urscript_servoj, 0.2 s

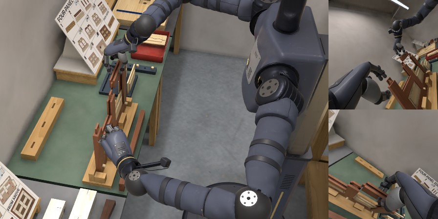R joints 84 28 -84 101 51 -84 79, 586 -65 1126, -1 3 -100, 100 -9 -2, 15, tips 15 30 124, 24 60 126, 7 60 125, -10 43 56, -22 42 51. L joints 44 74 -63 97 -4 35 73, 537 258 1113, 39 -60 -70, -38 58 -72, 35, tips 15 -22 125, 24 -72 126, 6 -72 125, -9 -40 66, -21 -39 60. Torso joints 831. Camera 353 1106 2125, 3 -71 -71, -99 -9 5
servoj([1.4710, 0.4974, -1.4717, 1.7594, 0.8859, -1.4706, 1.3713]) # right
rq_move(216) # right
set_thumb([0.015, 0.030, 0.124]) # right
set_index([0.024, 0.060, 0.126]) # right
set_middle([0.007, 0.060, 0.125]) # right
set_ring([-0.010, 0.043, 0.056]) # right
set_little([-0.022, 0.042, 0.051]) # right
servoj([0.7704, 1.2969, -1.0923, 1.7000, -0.0715, 0.6136, 1.2779]) # left
rq_move(162) # left
set_thumb([0.015, -0.022, 0.125]) # left
set_index([0.024, -0.072, 0.126]) # left
set_middle([0.006, -0.072, 0.125]) # left
set_ring([-0.009, -0.040, 0.066]) # left
set_little([-0.021, -0.039, 0.060]) # left
set_torso([0.831])

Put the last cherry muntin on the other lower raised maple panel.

servoj([1.4619, 0.4633, -1.5036, 1.7379, 0.8517, -1.4943, 1.3716]) # right
rq_move(254) # right
set_thumb([0.016, 0.041, 0.121]) # right
set_index([0.023, 0.055, 0.124]) # right
set_middle([0.006, 0.054, 0.122]) # right
set_ring([-0.011, 0.043, 0.056]) # right
set_index([0.024, -0.071, 0.126]) # left
set_middle([0.006, -0.071, 0.125]) # left
set_ring([-0.010, -0.040, 0.066]) # left
